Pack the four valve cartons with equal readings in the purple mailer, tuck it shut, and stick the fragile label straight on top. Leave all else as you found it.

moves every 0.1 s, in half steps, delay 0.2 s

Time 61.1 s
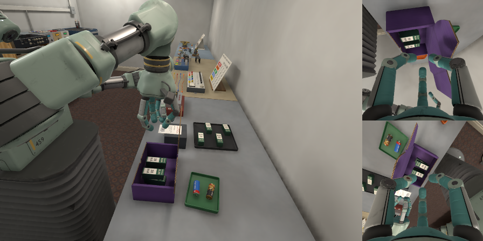C532 R493565356499600499401499510030t500477647i520512647m480511647e450527305 L495593407510575434595513529030t500523646i520488646m480488646e446584489

R562494554500494498500 L550488544490540484500
R542496532500496498500 L552492520490534486500
R522498516 L548494502492528488500
R506496504 L534496494496518490500
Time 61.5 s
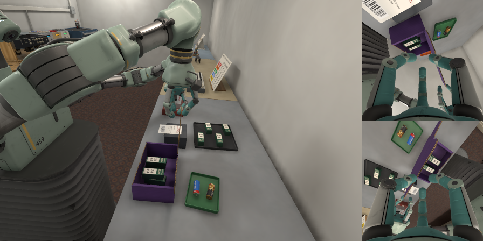C532 R506564368499600499400499506030t500477647i520512647m480511647e451528329 L504592417500569428600505504030t500523646i520488647m480488647e448581488

R498498498 L520496492498510494500
L508496496500504496500
hold
hold
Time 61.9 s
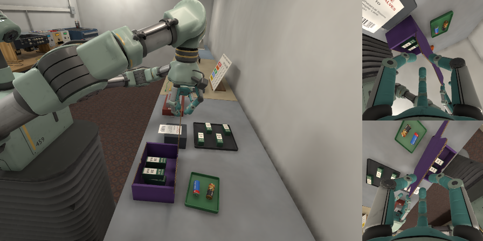C532 R507564369500600500400500505030t500477647i520512647m480511647e451529333 L509591416496568427600500495030t500523646i520488647m480488647e451579484

hold
L496498496
hold
hold
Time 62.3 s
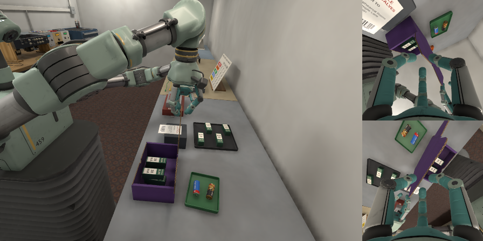C532 R507564369500600500400500505030t500477647i520512647m480511647e451529333 L509591416496568427600500495030t500523646i520488647m480488647e451579484

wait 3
R494500496 L498496496
R492500494 L498496494
hold
hold
